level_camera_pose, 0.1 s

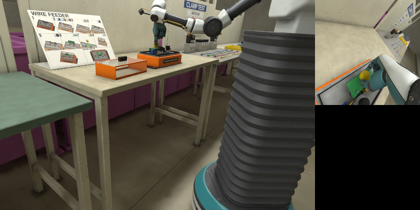R 0 110 1293, 0 100 0, 13 0 99, 18, tips 18 24 125, 16 69 125, 6 45 62, -10 43 56, -22 42 51. Base. Camera 1089, 2 38 92, 100 -6 0
R500527573500600500513500599018t500500500i500500500m500500500r500500500l500500500 B500500500

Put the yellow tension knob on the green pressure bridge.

R500527573500600500465500594021t498498500i499503500
